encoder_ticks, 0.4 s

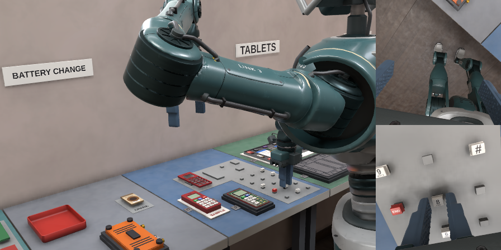R joints 58 86 -103 126 -122 56 -103, 253 -358 846, 0 0 -100, -44 -90 0, 21. L joints 117 55 -86 123 118 -103 72, 327 202 1211, -1 -1 -100, 0 -100 1, 110. Torso joints 478. Base. Camera -45 920 1401, 45 -86 -26, -89 -45 -4
2713,3026,871,3484,655,2691,872,21,3382,2678,1071,3450,3396,878,2864,110,478,0,0,2048

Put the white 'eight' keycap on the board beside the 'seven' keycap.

2714,3024,872,3480,666,2693,865,9,3382,2678,1071,3450,3396,878,2864,110,478,0,0,2048
